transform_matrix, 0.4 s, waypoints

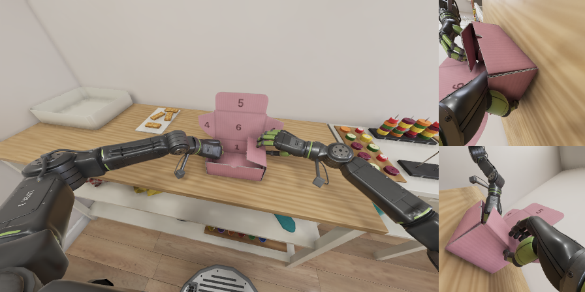R 532 -107 97, 44 58 -69, 3 76 65, 36, tips 16 25 123, 21 75 125, 4 77 125, -12 76 122, -28 78 110. L 551 103 22, 69 8 -72, 0 99 11, 7, tips 15 -36 123, 21 -57 125, 4 -57 125, -13 -55 122, -28 -57 109. Base. Head 8 43. Camera 102 10 495, 72 10 -68, 14 -99 0
right matrix: -0.896 0.026 0.444 0.532 0.308 0.757 0.577 -0.107 -0.321 0.653 -0.686 0.097; gripper: 0.036; thumb: 0.016 0.025 0.123; index: 0.021 0.075 0.125; middle: 0.004 0.077 0.125; ring: -0.012 0.076 0.122; little: -0.028 0.078 0.110
left matrix: -0.726 -0.001 0.688 0.551 0.075 0.994 0.081 0.103 -0.684 0.110 -0.721 0.022; gripper: 0.007; thumb: 0.015 -0.036 0.123; index: 0.021 -0.057 0.125; middle: 0.004 -0.057 0.125; ring: -0.013 -0.055 0.122; little: -0.028 -0.057 0.109
base: 0.000 0.000 0.000
head: 0.138 0.750

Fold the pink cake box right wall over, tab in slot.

right matrix: -0.851 0.029 0.525 0.536 0.304 0.842 0.445 -0.092 -0.429 0.538 -0.725 0.088; gripper: 0.053; thumb: 0.015 0.013 0.124; index: 0.021 0.081 0.125; middle: 0.004 0.081 0.125; ring: -0.012 0.082 0.122; little: -0.028 0.084 0.110
left matrix: -0.697 -0.007 0.717 0.551 0.080 0.993 0.088 0.105 -0.712 0.119 -0.692 0.009; gripper: 0.000; thumb: 0.016 -0.043 0.121; index: 0.020 -0.055 0.123; middle: 0.004 -0.056 0.124; ring: -0.013 -0.053 0.121
head: 0.137 0.750
